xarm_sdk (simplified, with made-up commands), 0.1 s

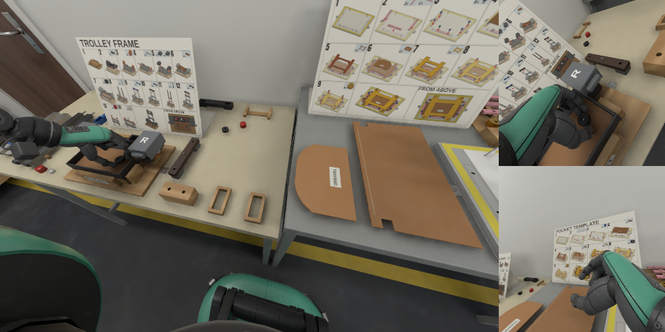R 471 -324 988, 26 84 -48, 90 -2 44, 17, tips 15 24 124, 15 69 126, 7 43 74, -10 40 66, -21 39 60. L 391 498 826, 0 0 -100, -89 45 0, 26, tips 17 -27 124, 23 -69 125, 7 -68 125, -9 -40 63, -21 -39 57. Base. Head 14 40. Camera 184 21 1188, 57 19 -80, 24 -97 -6
right.set_servo_cartesian([471.1, -323.7, 987.6, 137.1, -49.3, 123.7])
right.set_gripper_position(151)
right.move_thumb(15.2, 24.1, 124.3)
right.move_index(15.2, 69.3, 125.5)
right.move_middle(6.6, 43.0, 73.7)
right.move_ring(-9.9, 40.5, 66.0)
right.move_little(-21.4, 39.1, 59.5)
left.set_servo_cartesian([390.5, 497.7, 825.7, 179.9, -0.3, -116.9])
left.set_gripper_position(233)
left.move_thumb(16.9, -27.1, 123.5)
left.move_index(23.5, -68.6, 125.0)
left.move_middle(6.5, -68.3, 125.0)
left.move_ring(-9.4, -39.7, 63.2)
left.move_little(-21.0, -39.2, 56.9)
base.move(0.0, 0.0, 0.0)
head.move(14.3, 39.6)

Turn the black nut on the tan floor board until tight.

right.set_servo_cartesian([471.1, -323.8, 987.6, 137.2, -49.3, 123.9])
right.set_gripper_position(149)
right.move_thumb(15.2, 24.0, 124.3)
right.move_index(15.0, 69.2, 125.1)
right.move_middle(6.5, 43.4, 73.9)
right.move_little(-20.9, 39.2, 59.3)
left.set_servo_cartesian([389.7, 497.6, 824.3, 179.7, 0.1, -96.4])
left.set_gripper_position(264)
left.move_thumb(15.9, -24.1, 124.5)
left.move_index(23.5, -69.6, 125.0)
left.move_middle(6.5, -69.3, 125.0)
left.move_ring(-9.4, -39.7, 65.2)
left.move_little(-21.0, -39.2, 58.9)
base.move(0.0, -0.1, 0.0)
